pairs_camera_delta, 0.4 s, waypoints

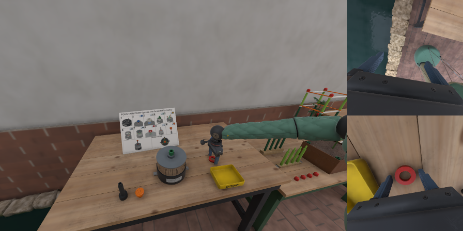R 267 291 831, 0 90 43, -21 -42 88, 70. L -634 221 226, 0 90 44, 98 -9 19, 110. Base. Camera 641, 0 -90 -44

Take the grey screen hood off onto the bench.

R: position x=-27 y=-53 z=-36 rotation rx=+0.5 ry=+0.0 rz=+0.0 grip=-6 | L: position x=+0 y=+0 z=+0 rotation rx=+0.0 ry=+0.0 rz=+0.1 | base forward=+0 left=+0 turn_left=+0.0
